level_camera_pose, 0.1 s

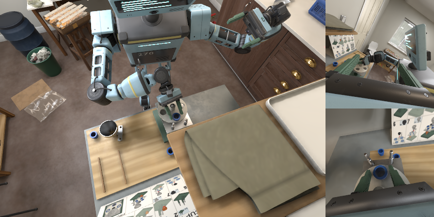R 63 711 337, 35 69 -64, -88 0 -48, 50. L 304 426 567, -88 7 -46, -46 -31 83, 110. Base. Camera 900, 0 89 46, 100 0 0
R516678334535569436412500452050 L576607392412507454454469583110 B500500500

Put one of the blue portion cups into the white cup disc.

R516677334
